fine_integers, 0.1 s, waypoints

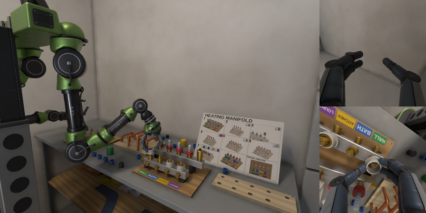R 349 -439 116, -3 5 -100, -53 85 6, 24, tips 0 -21 144, 12 21 146, -12 21 146. L 394 221 285, 88 0 47, 47 0 -88, 44, tips 0 31 145, 12 -30 147, -12 -30 147. Base. Camera -307 -941 481, 81 56 -17, 57 -82 0
34868,-43924,11640,8579,-30032,-961,2420,0,-2050,14416,1152,2079,14608,-1152,2080,14582,39369,22073,28478,-8441,8453,-14010,4439,0,3146,14536,1151,-3003,14672,-1152,-3003,14672,0,0,0

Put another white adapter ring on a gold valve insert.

34868,-43924,8440,8455,-30078,-804,878,0,-231,13707,1151,336,14005,-1151,486,13989,39401,22113,28455,-8413,8451,-14004,4448,0,3171,14540,1152,-3032,14678,-1152,-3032,14678,-30,27,0
